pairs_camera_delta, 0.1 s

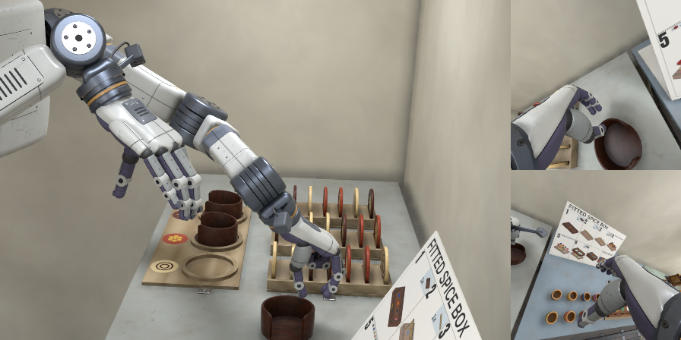R -132 37 1007, -2 94 33, 90 17 -40, 96, tips 15 -12 123, 21 106 124, 4 106 125, -13 107 122, -28 104 102. L 104 208 1311, -3 94 34, -98 4 -20, 26, tips 15 -26 125, 24 -67 126, 7 -67 125, -10 -40 66, -22 -39 59. Base. Camera 1511, 2 -94 -33

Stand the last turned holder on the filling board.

R: position x=+1 y=+0 z=+0 | L: position x=+0 y=+3 z=+1 rotation rx=-0.1 ry=+0.2 rz=+0.1 grip=+1 thumb thumb_x=+0 thumb_y=+0 thumb_z=+0 index index_x=+0 index_y=-1 index_z=+0 middle middle_x=+0 middle_y=+0 middle_z=+0 ring ring_x=+0 ring_y=-1 ring_z=-1 little little_x=+0 little_y=+0 little_z=+0
